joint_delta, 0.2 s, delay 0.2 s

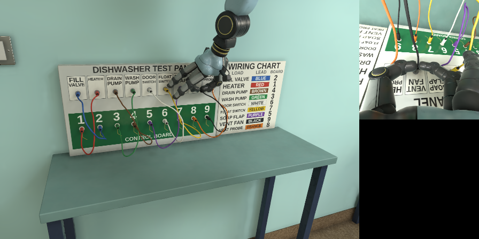R joints 2 40 -2 117 -9 -8 -70, 773 -49 231, 50 -3 -86, 22 97 9, 2, tips 0 -17 157, 30 110 168, 0 9 160, -30 110 168. Torso joints 705. Camera 117 626 450, 70 -62 -34, -66 -75 3

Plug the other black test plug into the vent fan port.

R506504507502519493474498t500514493i500496502m500479486r500501500
